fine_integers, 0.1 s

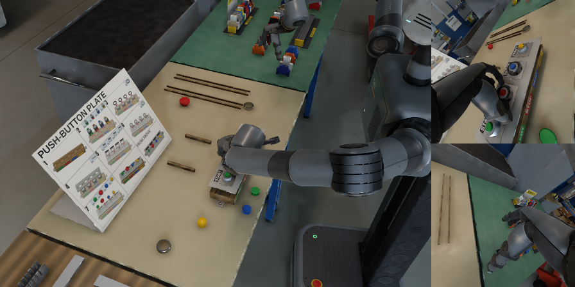R 442 -430 152, 0 0 -100, 58 -82 0, 96, tips 17 -13 122, 29 106 123, 6 107 125, -18 107 121. L 525 101 66, 1 0 -100, -56 83 -1, 26, tips 17 -17 108, 27 -75 109, 6 -44 75, -13 -41 67. Base. Camera 455 949 991, 10 -70 -71, -99 -14 0
44160,-43025,15216,29918,9528,23,9600,1685,-1270,12194,2906,10596,12349,560,10700,12461,-1797,10679,12108,52451,10105,6600,-9244,29968,-59,2580,1680,-1683,10800,2650,-7464,10938,560,-4362,7472,-1313,-4055,6661,0,0,0

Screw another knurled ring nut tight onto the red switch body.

44140,-43007,15239,29915,9525,28,9600,1682,-1267,12194,2905,10594,12350,560,10697,12462,-1797,10676,12109,52395,10119,6582,-9182,29982,-36,2502,1726,-1837,10800,2641,-7318,10937,560,-4388,7427,-1315,-4055,6671,-2,0,3
